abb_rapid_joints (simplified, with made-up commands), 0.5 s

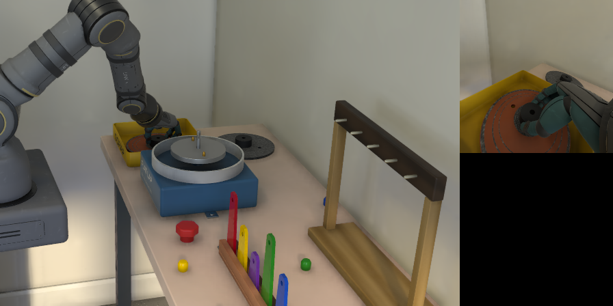R joints 11 44 44 117 33 -21 -17, 469 283 27, -3 50 -87, 100 7 1, 34, tips 13 13 105, 18 59 105, 3 60 105. Torso joints 546. Base. Camera -46 -1359 742, 36 84 -40, 93 -37 5
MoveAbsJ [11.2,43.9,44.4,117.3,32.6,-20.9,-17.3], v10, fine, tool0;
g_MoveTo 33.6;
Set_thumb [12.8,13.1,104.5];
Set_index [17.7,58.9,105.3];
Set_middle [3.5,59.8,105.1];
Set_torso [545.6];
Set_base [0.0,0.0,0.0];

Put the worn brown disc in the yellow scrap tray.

MoveAbsJ [11.1,44.0,44.3,117.2,32.6,-20.7,-17.3], v10, fine, tool0;
g_MoveTo 18.9;
Set_thumb [13.7,26.1,102.5];
Set_index [17.6,51.9,103.3];
Set_middle [3.5,55.8,104.2];
